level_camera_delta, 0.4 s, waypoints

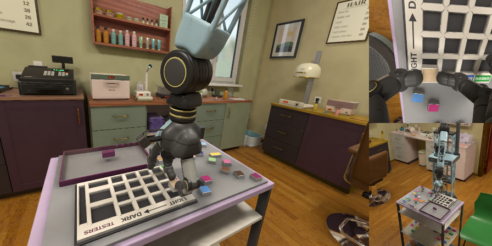R -2 279 388, -3 100 6, -50 -7 86, 20, tips 0 -24 158, 30 100 173, 0 20 160, -30 100 173. Base. Camera 329, 2 28 96, 100 -8 0

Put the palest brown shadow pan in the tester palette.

R500502500500500500485t500503499i500500500m500496497r500500500 B500500500
